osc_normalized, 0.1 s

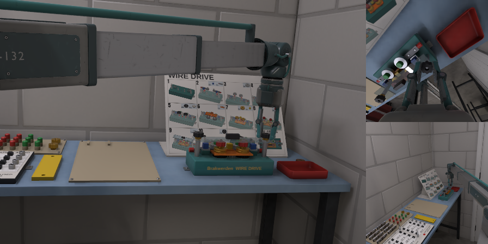R 587 -765 110, 0 0 -100, -60 -80 0, 25. Base. Camera -416 -306 331, 96 -20 -19, -19 -98 6

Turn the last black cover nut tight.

[0.000, 0.000, 0.000, 0.000, 0.000, 0.000, 0.99, 0.000, 0.000, 0.000]
